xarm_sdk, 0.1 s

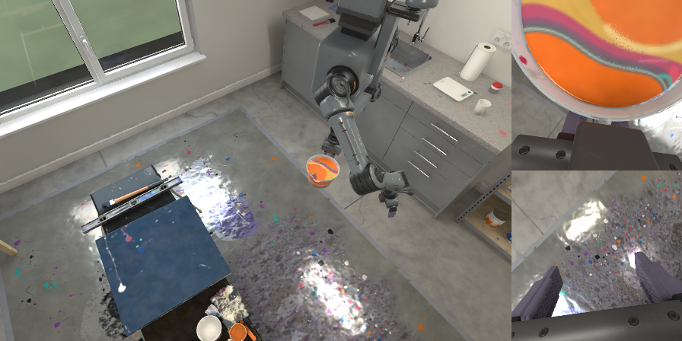R 423 -141 224, 18 16 -97, 65 -76 0, 94. L 64 -140 307, 5 -36 -93, -99 -15 0, 24. Base. Camera 346 -1130 1535, -36 48 -80, 81 59 -1
right.set_servo_cartesian([422.5, -140.8, 223.9, 180.0, -13.9, 40.4])
right.set_gripper_position(850)
left.set_servo_cartesian([64.0, -139.6, 307.0, 180.0, -21.4, -81.3])
left.set_gripper_position(221)
base.move(0.0, 0.0, 0.0)

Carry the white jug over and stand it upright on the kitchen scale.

right.set_servo_cartesian([422.0, -141.8, 223.8, 180.0, -13.8, 40.4])
left.set_servo_cartesian([63.8, -141.0, 311.6, 179.9, -23.7, -81.3])
left.set_gripper_position(13)
base.move(23.2, 50.9, 1.5)
